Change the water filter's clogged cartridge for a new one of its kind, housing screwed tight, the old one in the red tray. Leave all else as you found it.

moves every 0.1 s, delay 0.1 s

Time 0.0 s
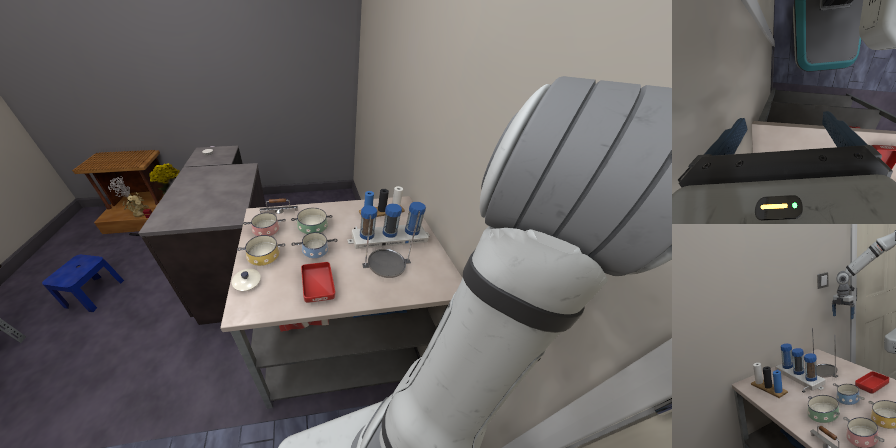C538 R589627346500600500405500470110e538518288

hold
B504500500
B513500500
B524500500
B534500500
B541500500
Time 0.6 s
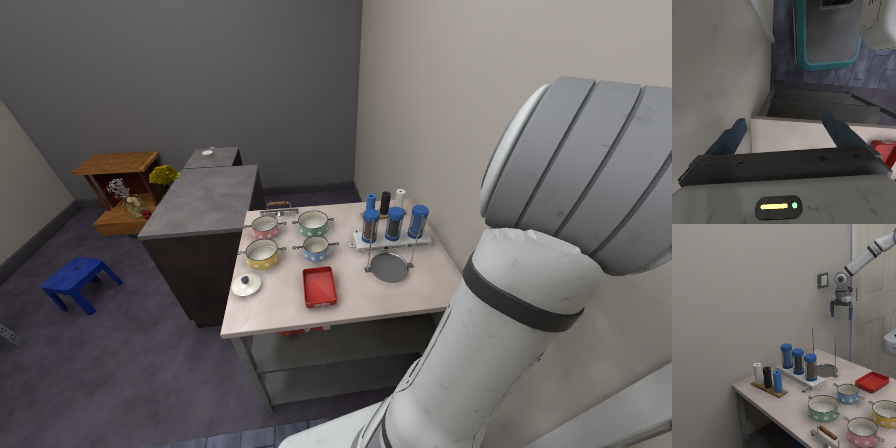C538 R589627346500600501405500469110e538517286

B544500500
B541500500
B535500500
B525500500
B513500500
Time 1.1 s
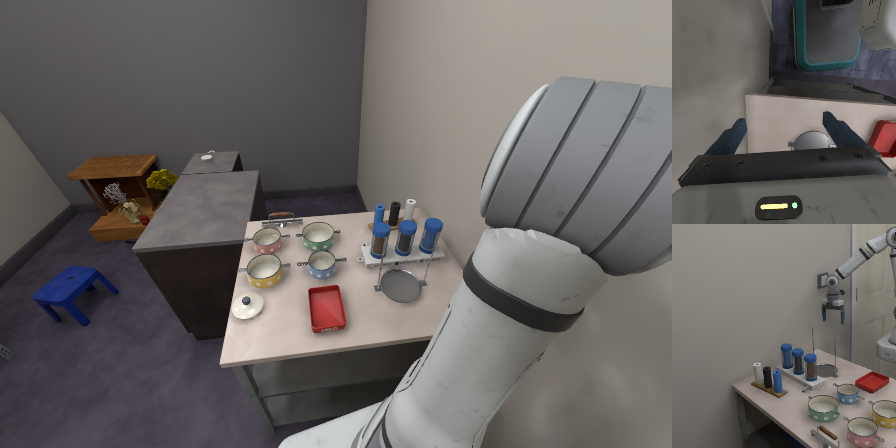C538 R589627346500600500405500470110e538518286

hold
hold
hold
hold
hold
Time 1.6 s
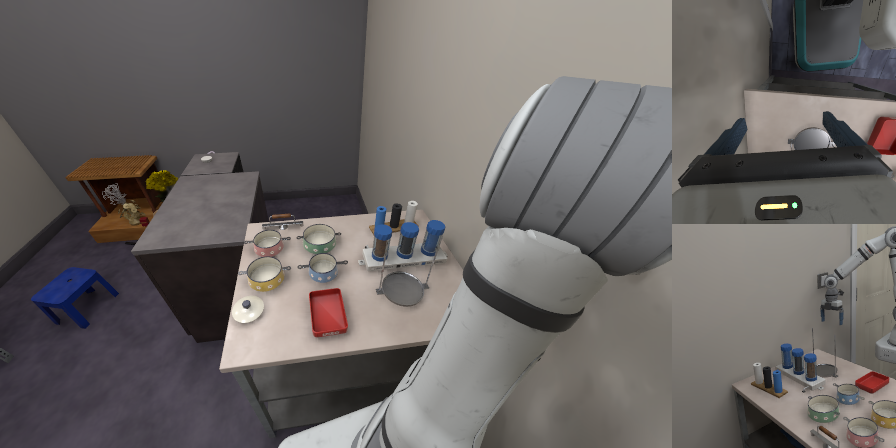C538 R589627346500600500405500469110e538518288

R500489500500506500466
R499478501500511500500
R495470507500515500500
R489470516500516500500
R480479530500516500500
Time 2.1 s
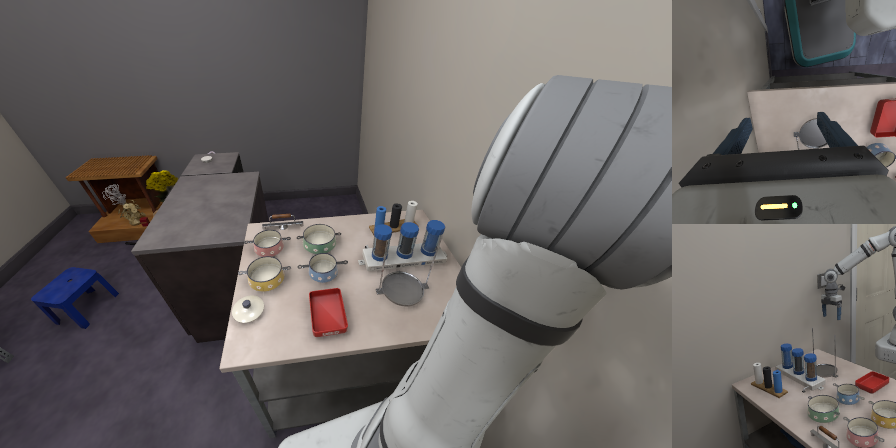C538 R588617348500600501401500486090e535517285

R472491540500514500500
R469499545500514500500
R468501545500515501500
R468501545500515501500
R468501545500515500500
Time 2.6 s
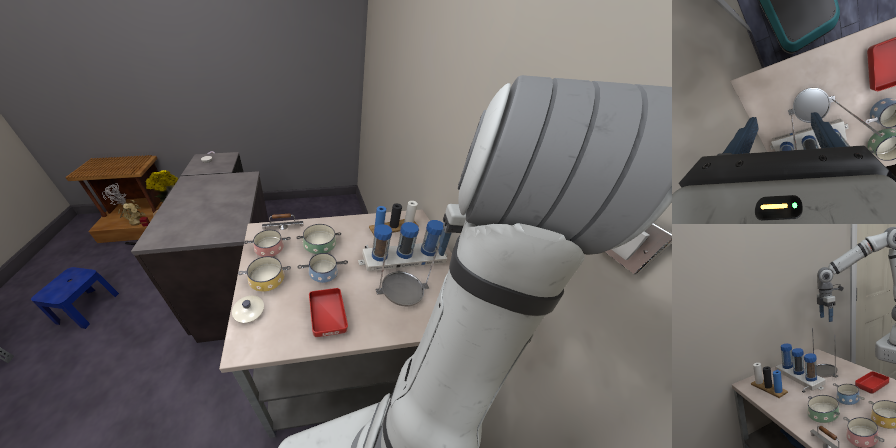C538 R573613369500600500401500513076e535518292

R468501545500516500500
R468501545501517500500
R469501546501518500500
R469501545501519501500
R469501544501519501500
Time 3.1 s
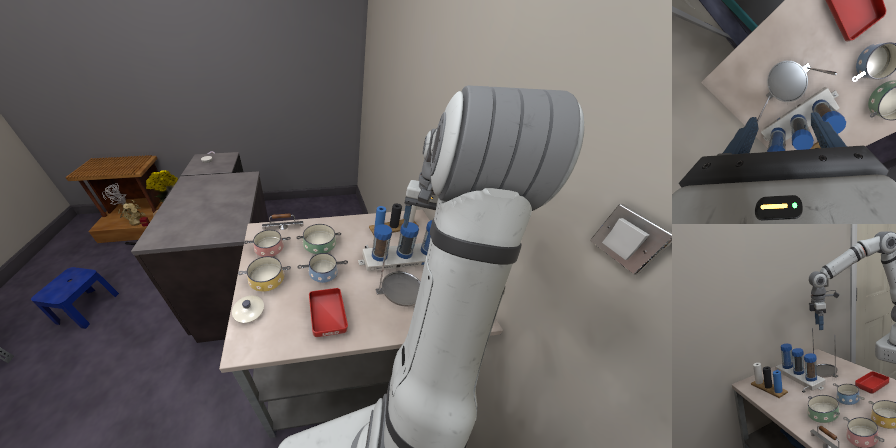C538 R556614393501600500410501543076e535522307

R469501544500519500500
R470502543500519500500
R472506540501519500500
R477515533501519500500
R482524526501518500500
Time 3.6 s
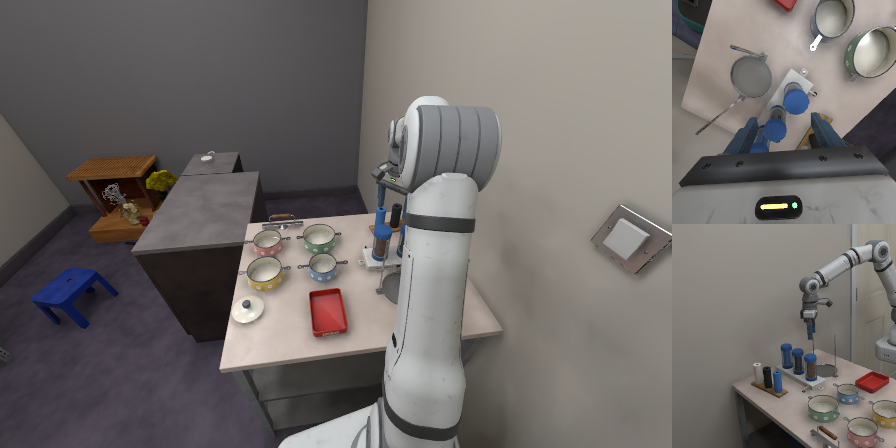C538 R540615415500600500430501572076e531530325

R489531516501517501500
R495530507501516501500
R499521501500512500500
R499512500500506500500
R500505500500502500500
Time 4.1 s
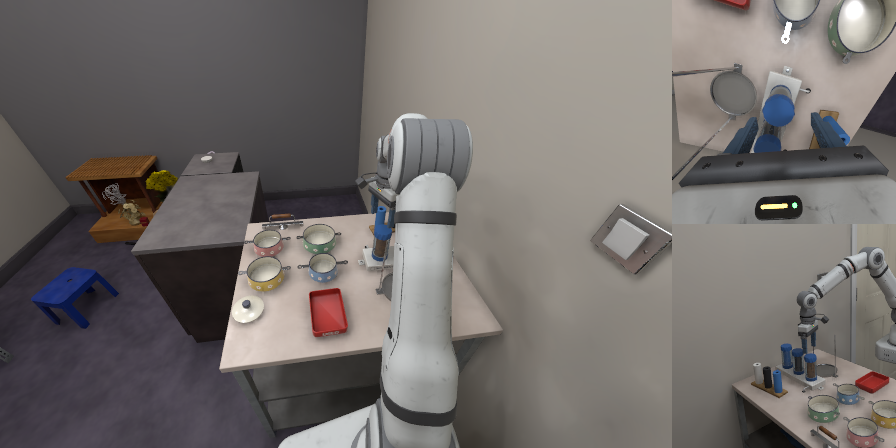C538 R536629421500600500452500588076e530537335

R500501499500501500500
hold
hold
hold
R504510496500501500500
R508521494
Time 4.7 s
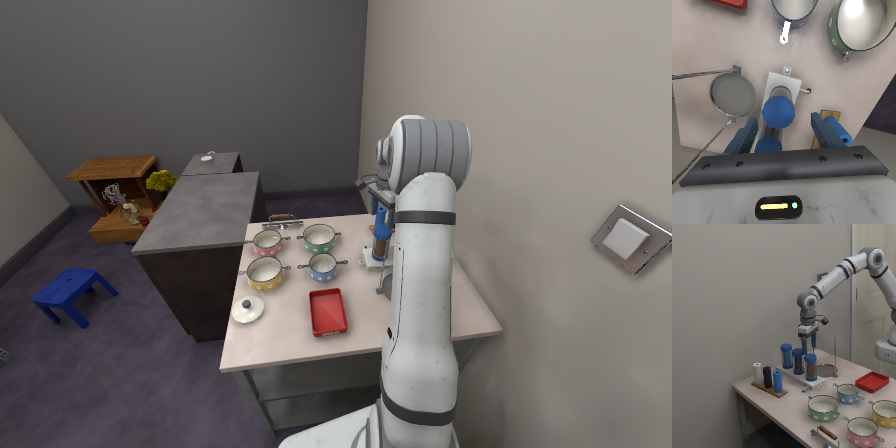C538 R536630421500600500453500588076e530537335

R507529495500501500500
R503530497
R501529498
R501523500
R500514500
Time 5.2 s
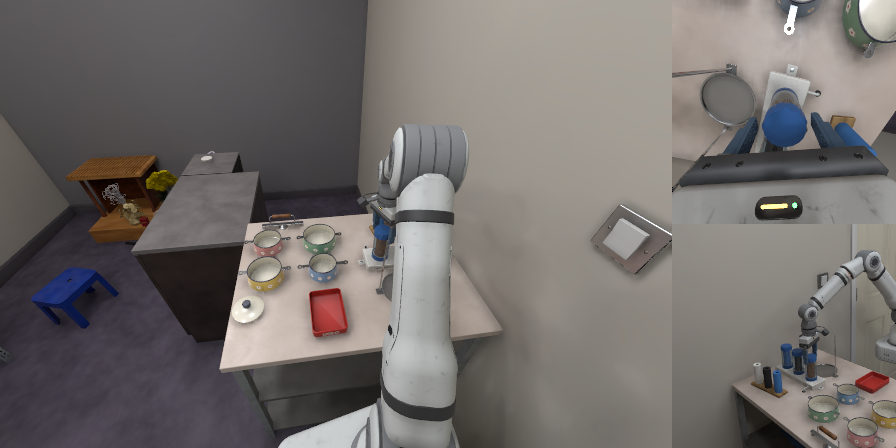C538 R538645419500600499454500589076e531540338

hold
R500499499501500500500
R500499500501500500473
hold
R500500500
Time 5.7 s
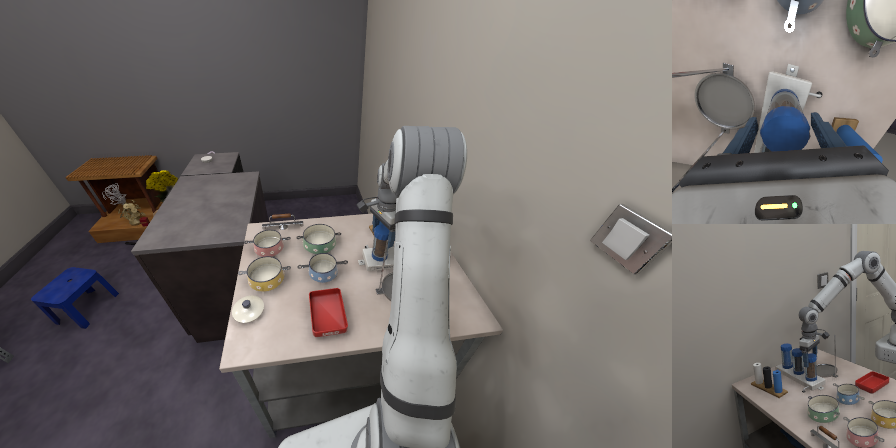C538 R538647419500600500454500589076e531541340

hold
hold
hold
hold
hold
R501499499499488500500
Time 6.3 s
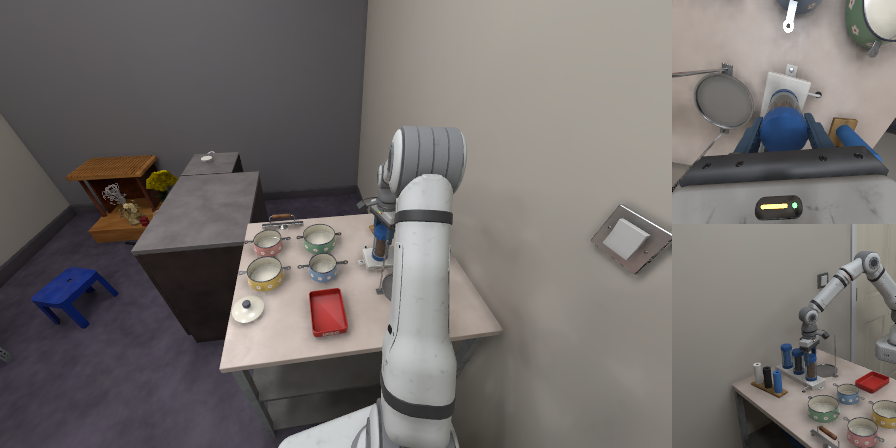C538 R538647419500600501454500589057e531541340

R501499499499474500500
R501499499499459500500
R501499499499450500500
R501499499499445500500
R501499499499445500500
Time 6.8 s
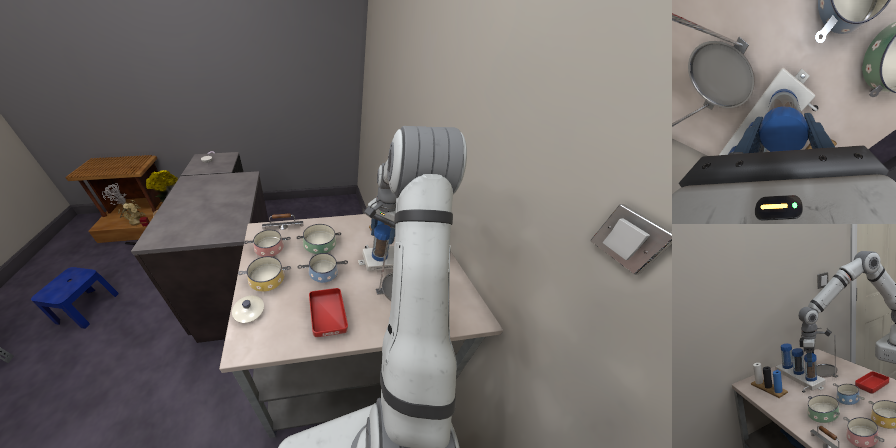C538 R538647419500600501416500555057e531541340

R501499499499445500500
R501499499499445500500
R501499499499445500500
R501499499499445500500
R501499499499445500500
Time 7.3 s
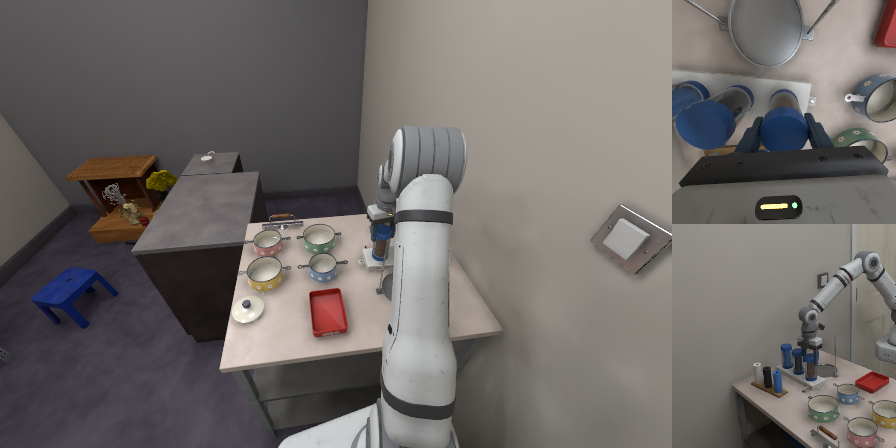C538 R538647419500600501409500459057e531541340

R501499499499445500500
R501499499500445500500
R501498499500445500500
R501498499500445499500
R501498499500445499500
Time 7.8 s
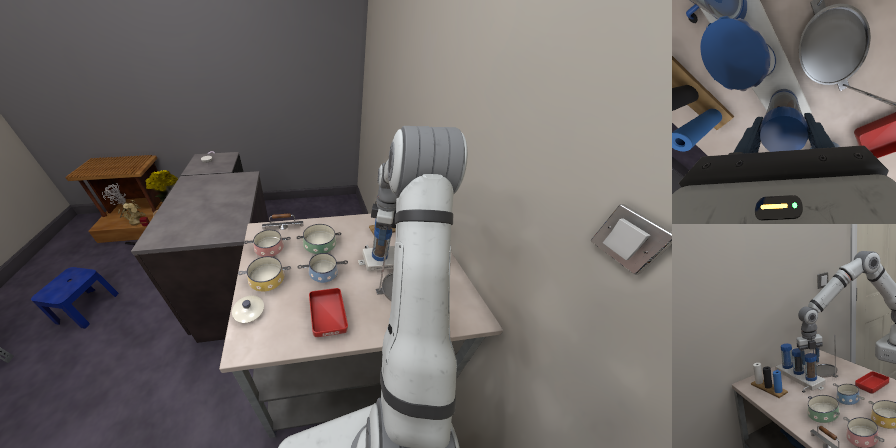C538 R538647419499600500484500401057e532541339

R501498500500445500500
R501498500500447500500
R501497500500455500500
R501497500500466500500
R501497500500481500500
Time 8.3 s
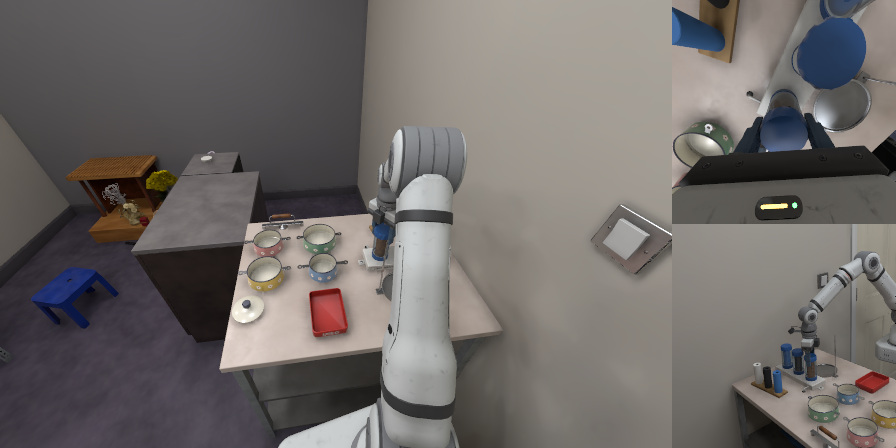C538 R538647419500600500570500428057e532541340

hold
hold
R501497500500500500513
hold
hold
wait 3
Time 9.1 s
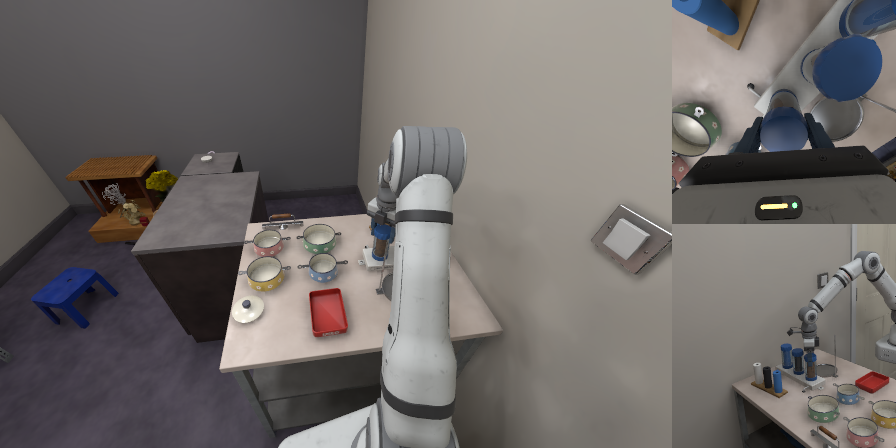C538 R538647419500600500581500441057e531541340

R501498499
hold
R500500500500502500500
R500500500500516500500
R500500500500533499500
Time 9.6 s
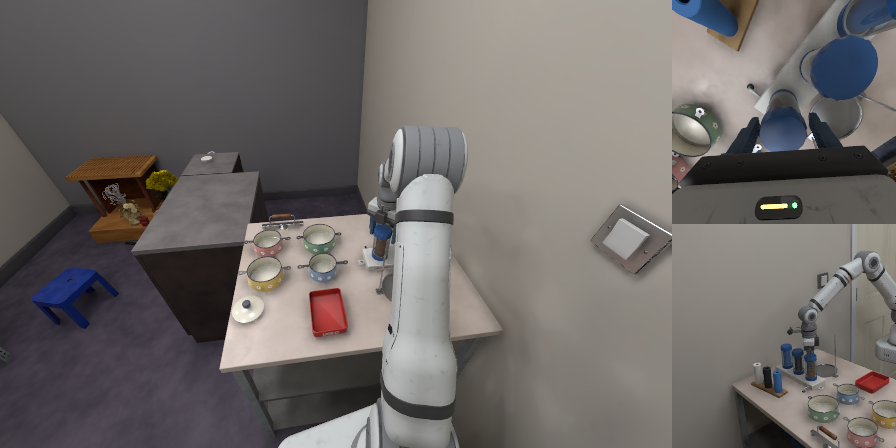C538 R538646419500600500579500438070e532540339

R500500500500547499500
R500500500500554500500
R500500500500556500500
R500500500500557500500
R500500500500557500500
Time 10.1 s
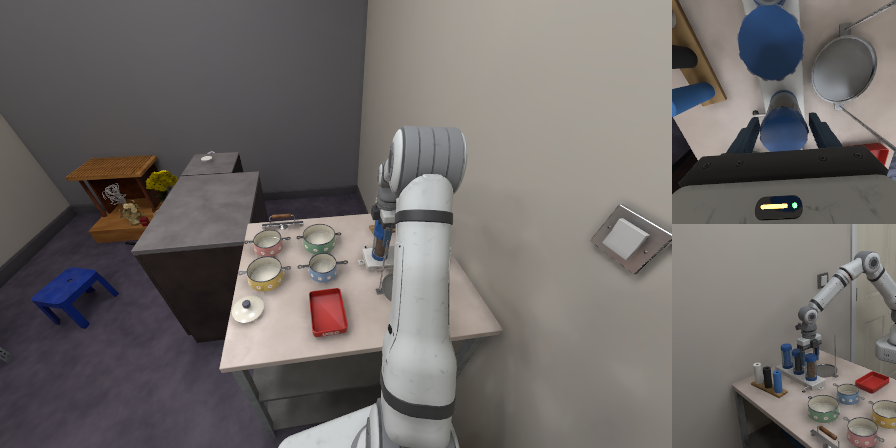C538 R538646419500600500500500400070e531541340

R500500499500557500500
R500500499500557500500
R500499500500557500500
R500499500500557500500
R500500500500557500500
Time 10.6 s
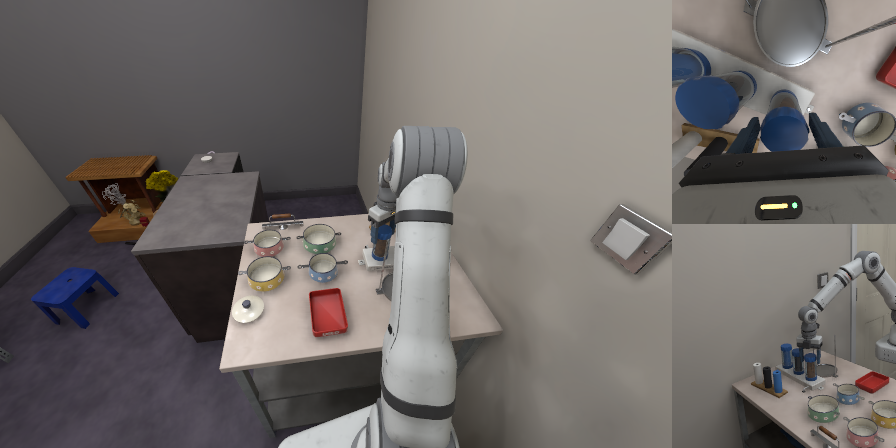C538 R538646419500600500414500449070e531541340

R500500500500557500500
R500500500500557500500
R500500500500557500500
R500500500500557500500
R500500500500557500500
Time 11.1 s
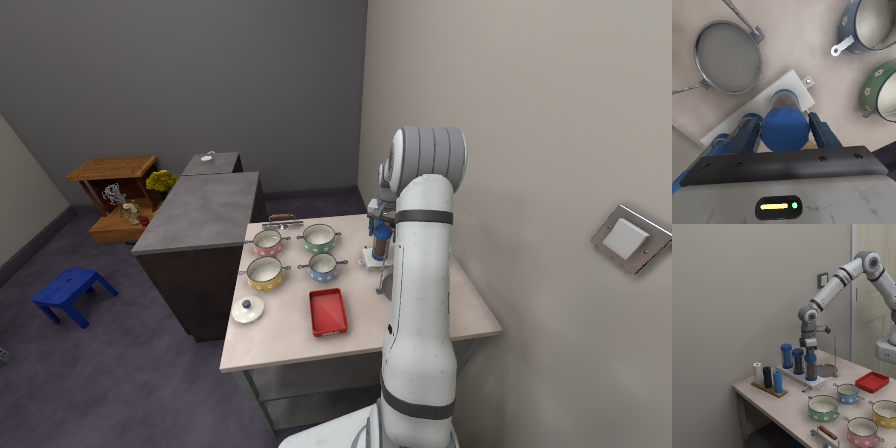C538 R538646419500600500413500549070e531541340

R500500500500557500500
R500500500500557500500
R500500500500557500500
R500500500500557500500
R500500499500557499500
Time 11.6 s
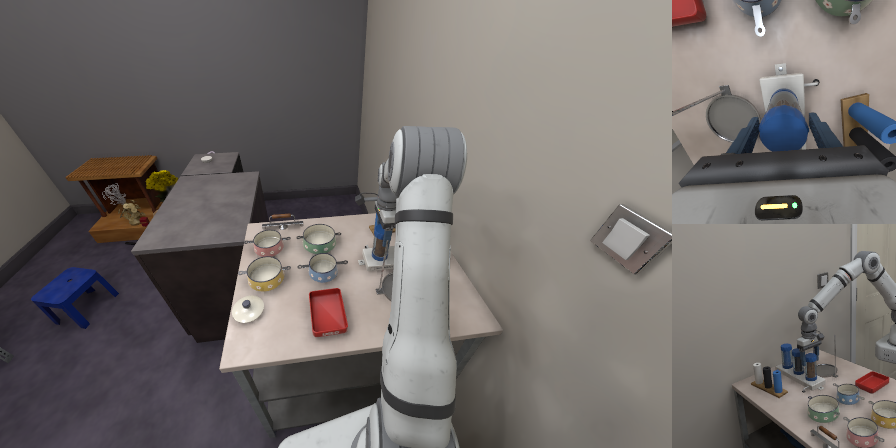C538 R538646419500600500498500600070e531541340

R500500499500557499500
R500499500500556500500
R500499500500551500500
R500500500500543500500
R500500500500525500500
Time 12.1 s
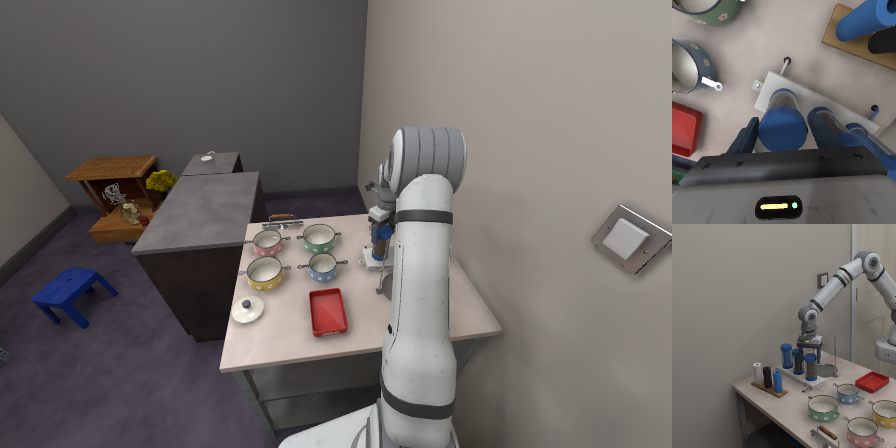C538 R538646419500600500582500557070e531541340

R500500500500509500500
hold
R500500500500500500479
hold
hold
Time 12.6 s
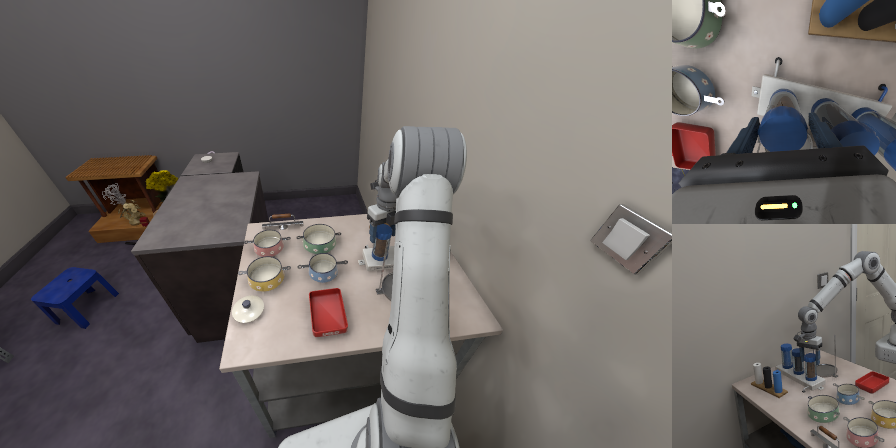C538 R538647419500600500590500544065e531541340

hold
hold
hold
R501500500501497500500
R501500500501482500500
R501499500500465500500
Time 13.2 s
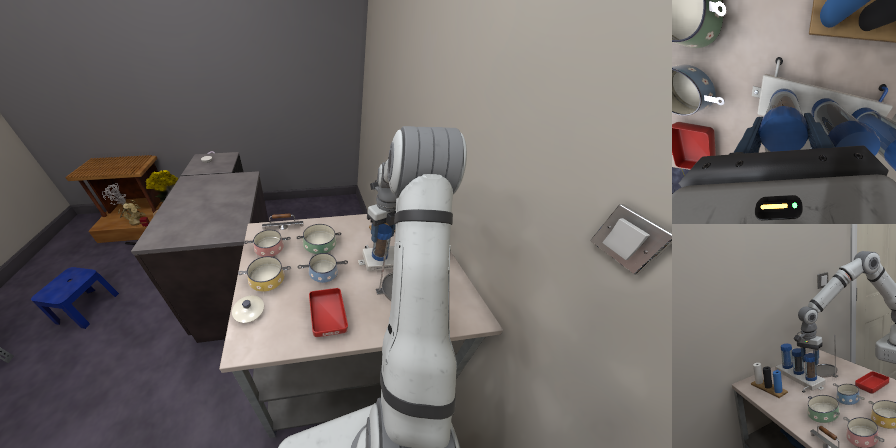C538 R538647419500600500589500545057e531541340

R501499500500453500500
R501499500500446500500
R501499500500443500500
R501499500500442500500
R501499500500442501500
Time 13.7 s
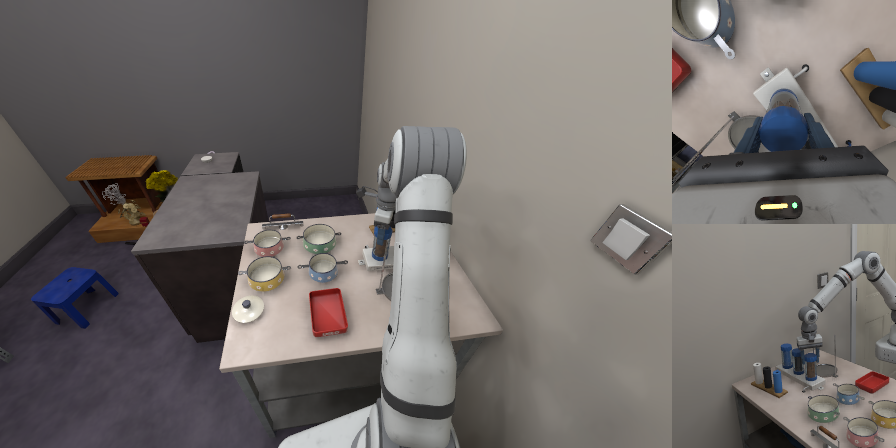C538 R538646419500600500527500596057e531541340

R501499500500442501500
R501499500500442501500
R501499500500442501500
R501499499499442501500
R501499499499442500500
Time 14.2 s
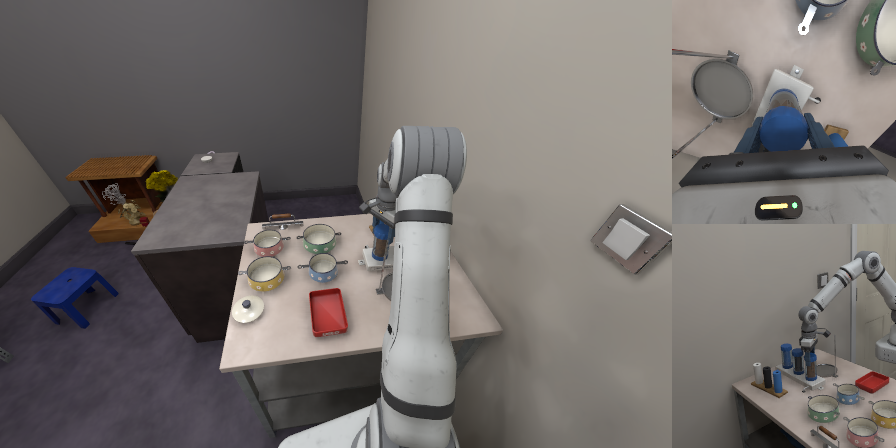C538 R538646419500600501430500572057e531540340

R501499499499443500500
R501499499499443500500
R501499499499442500500
R501499499499442500500
R501499499499442500500
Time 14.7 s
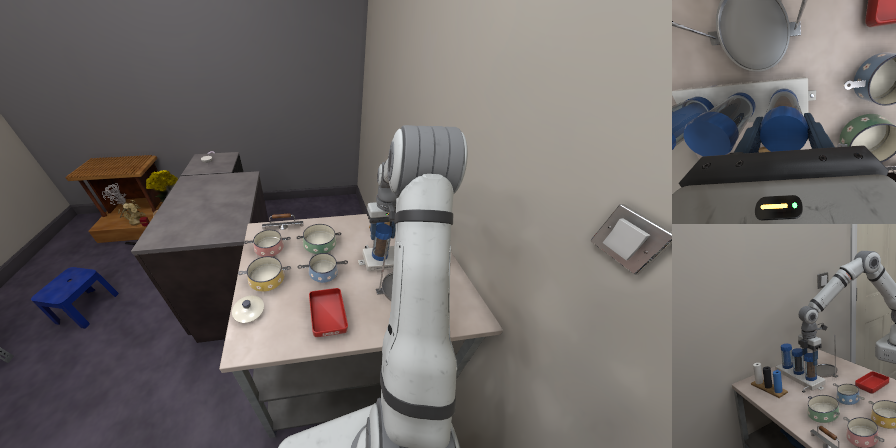C538 R538646419500600501403500476057e531540339

R501499499499442500500
R501499499499442500500
R502499499499442499500
R502498499499443499500
R502498499499443499500
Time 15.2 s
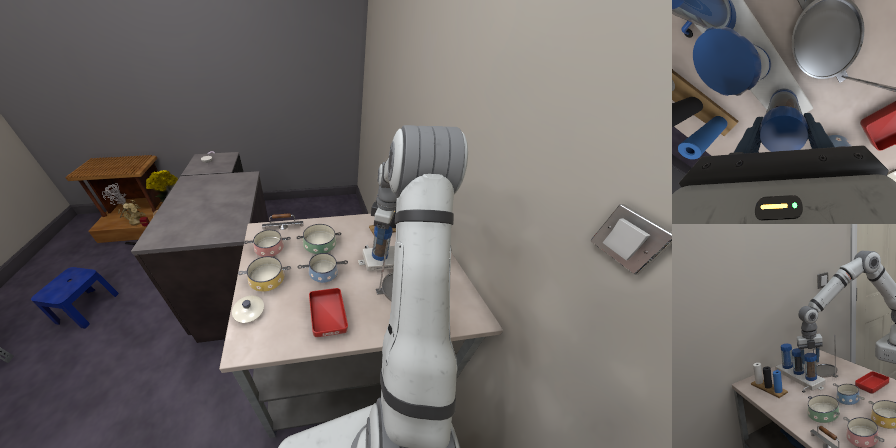C538 R538646419499600501472501404057e531540339

R502498500499442499500
R502498500500443499500
R502498500500449499500
R502498500500458499500
R502498500500475499500
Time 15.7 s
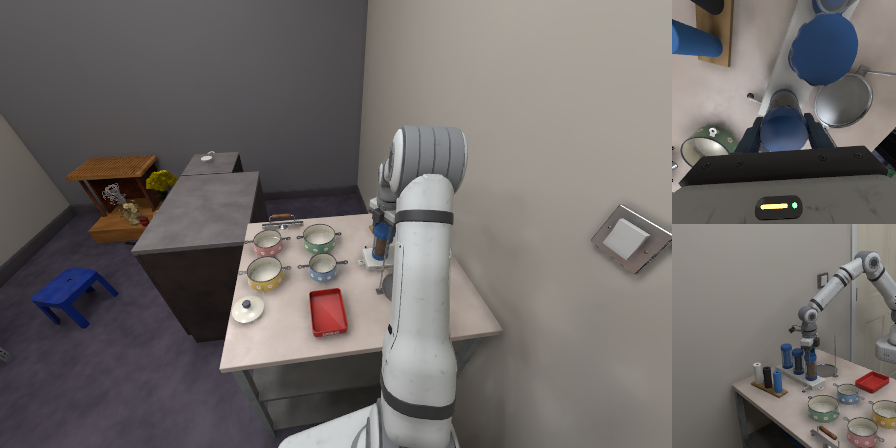C538 R538646419499600500565501424057e532540339

R502498500500490499500
hold
hold
R502498500500500499513
hold
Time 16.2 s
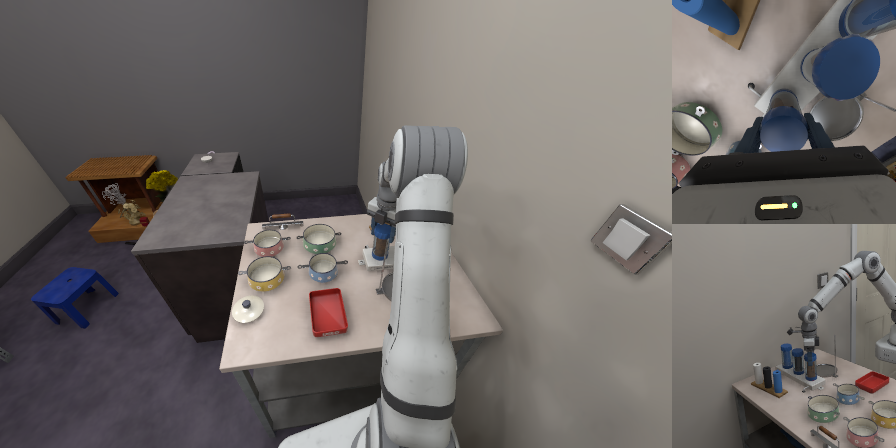C538 R538646419499600500581501441057e532540339

hold
hold
R499500500500502500500
R499500500500517500500
R500500500500533500500
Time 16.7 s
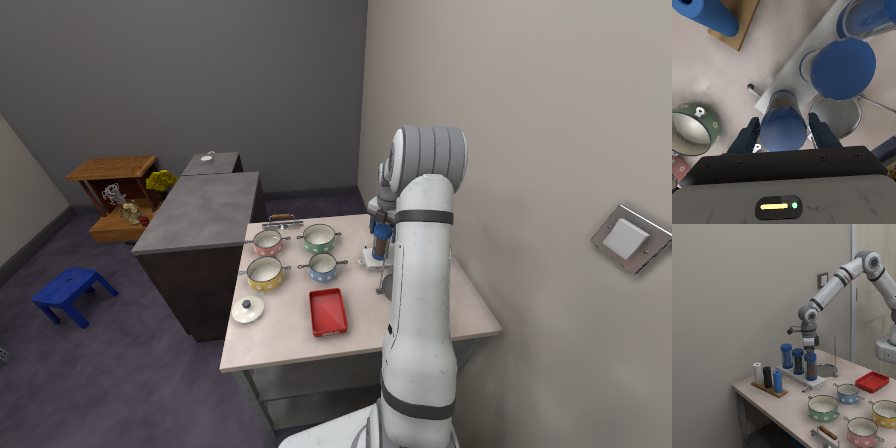C538 R538645419500600500580500440070e531540339

R500500500500546500500
R500500499500553500500
R500500499500557500500
R500499500500557500500
R500500500500557500500
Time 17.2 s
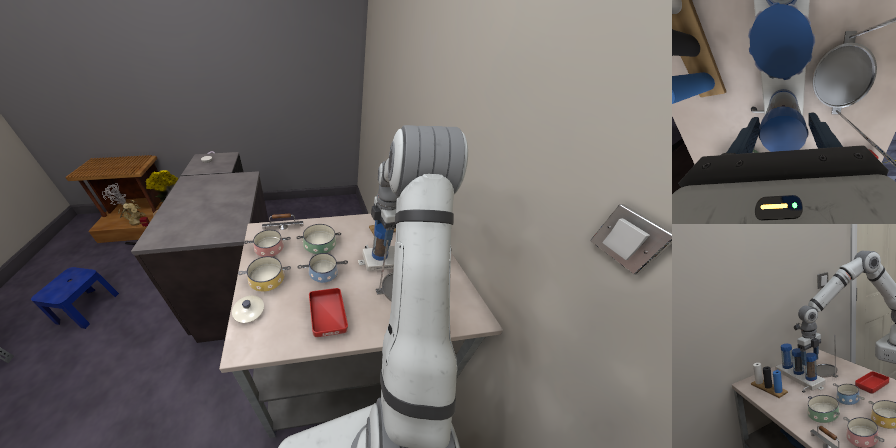C538 R538646419500600500511500401070e531540339

R500500500500557500500
R500500500500557500500
R500500500500557500500
R500500500500557500500
R500500500500557500500
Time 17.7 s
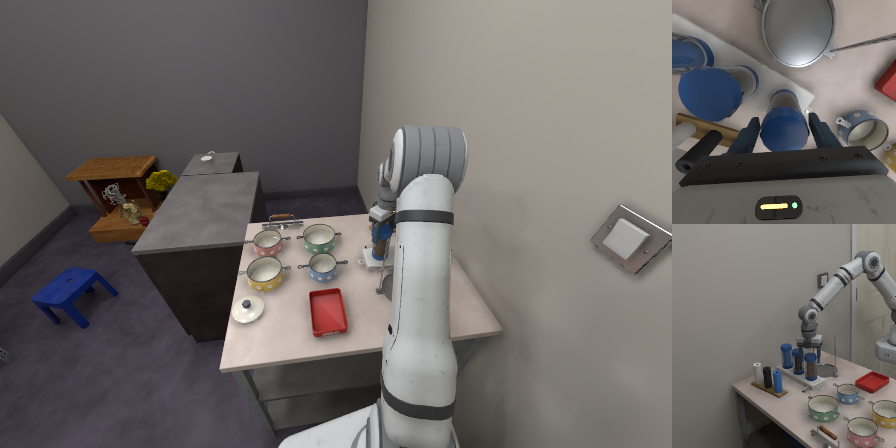C538 R538646419500600500419500441070e531540339

R500500500500557500500
R500500500500557500500
R500500500500557500500
R500500500500557500500
R500500500500557500500
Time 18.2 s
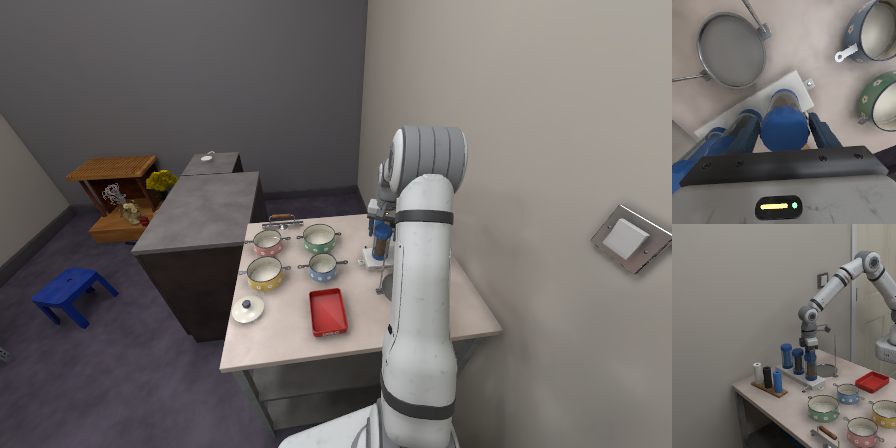C538 R538646419500600500408500540070e531540339

R500499500500557500500
R500499499500557500500
R500500499500557500500
R500500500500557500500
R501500500500557500500
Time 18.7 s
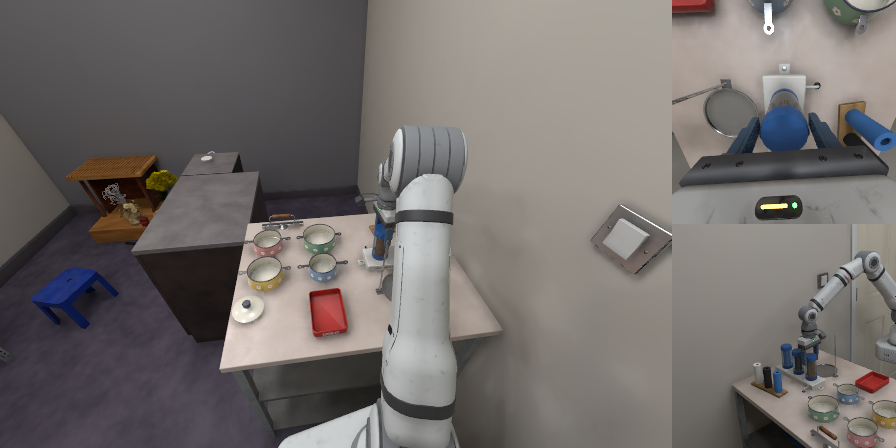C538 R538646419500600500488500599070e531540339

R501500500500557500500
R500500500500556500500
R500500500500551500500
R500500500500543500500
R500500499500526500500
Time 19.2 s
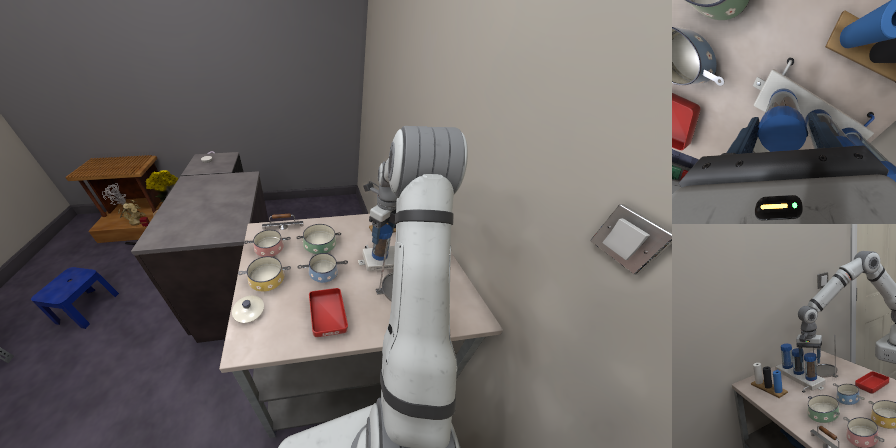C538 R538646419500600500577500563070e532541340

hold
hold
R500499500500500499479
hold
hold
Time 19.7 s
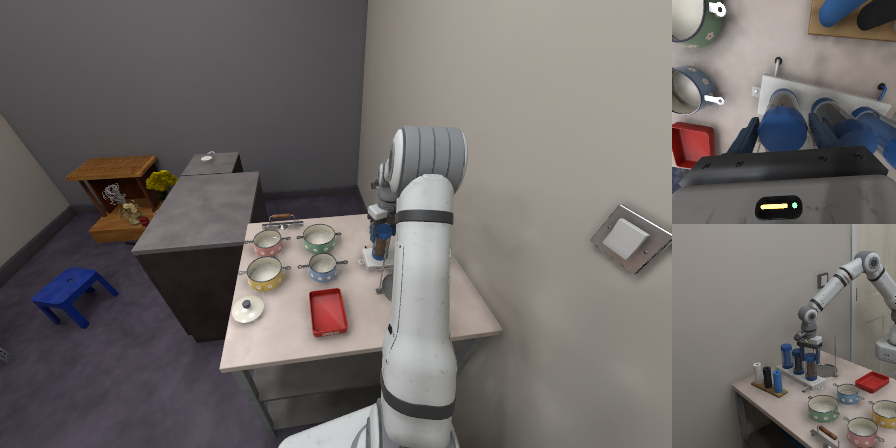C538 R538646419500600500590500544069e531540339

R500500500
hold
hold
R501500501500496500500
R501500500500482500500
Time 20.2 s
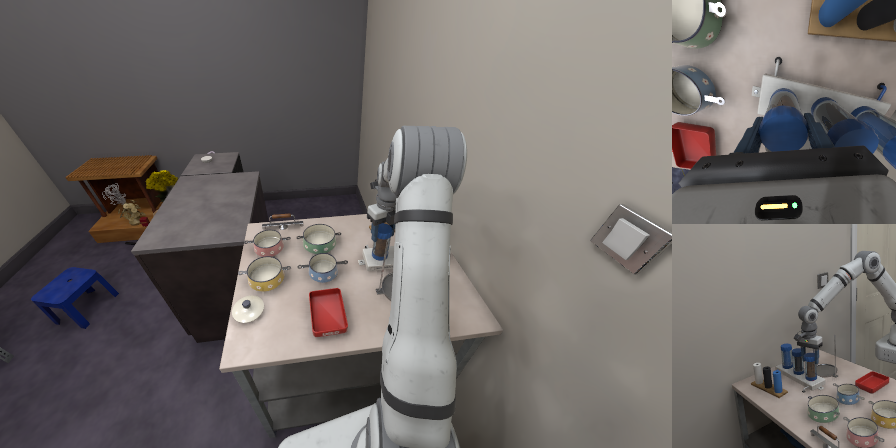C538 R538646419500600500590500544057e531540340

R501500500500466501500
R501500500500453501500
R501500500500446501500
R500500500500443501500
R500500500500442501500
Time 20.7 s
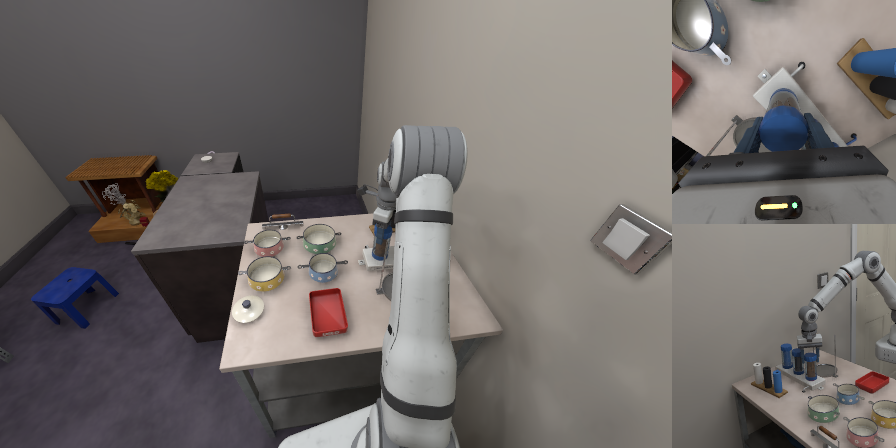C538 R538646419501600500537500593057e531540339

R500500500499442501500
R500500500499443501500
R500500499499443501500
R500500499499443500500
R500500499499443500500
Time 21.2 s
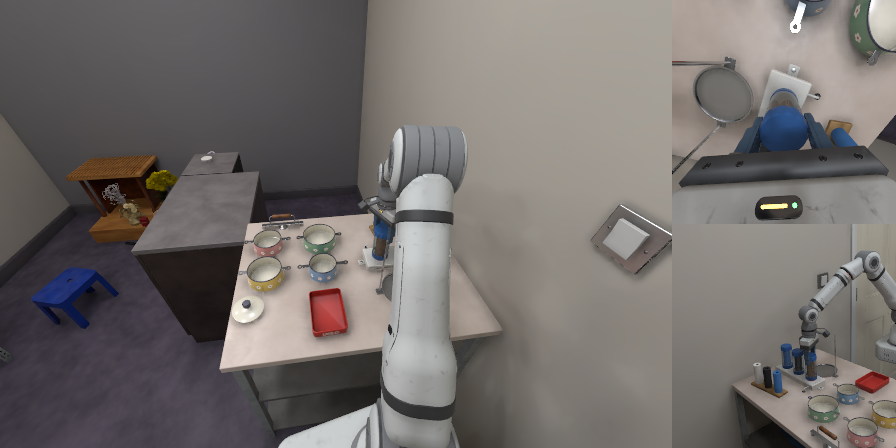C538 R538646419500600501438499578057e531540339

R501500499499443500500
R501500499499443500500
R501499499499443500500
R501499499499443499500
R501499499499443499500
